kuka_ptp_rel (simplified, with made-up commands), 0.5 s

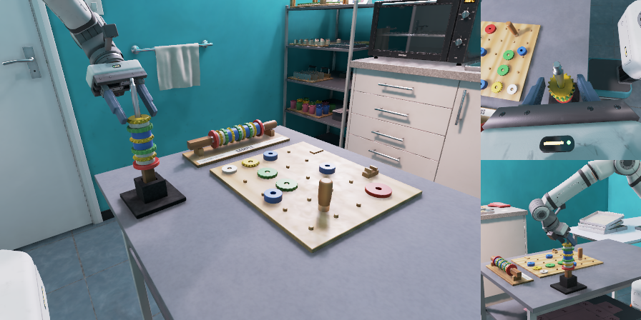R joints -55 33 91 -29 91 -35, 414 321 213, 11 -69 -71, -99 -16 0, 59. Torso joints 443. Base. Camera 227 -328 389, 51 75 -42, 81 -58 -4

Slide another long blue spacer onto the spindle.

PTP_REL {A1 -2.32, A2 3.11, A3 -8.76, A4 0.72, A5 5.54, A6 -1.54}
GRIP(51.9)
